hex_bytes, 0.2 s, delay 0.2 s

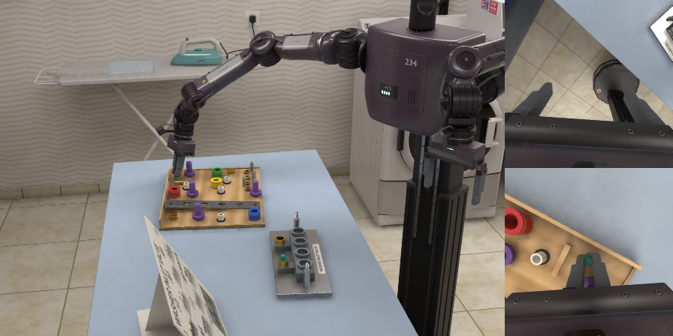R -278 962 2082, -21 97 -15, -57 0 82, 12. L 430 664 1317, 0 100 0, -67 0 74, 110. Base. Camera 1861, -1 42 91, 100 2 0

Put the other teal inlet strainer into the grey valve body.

82F7D273B800800800F0D804802801800800800000800800800
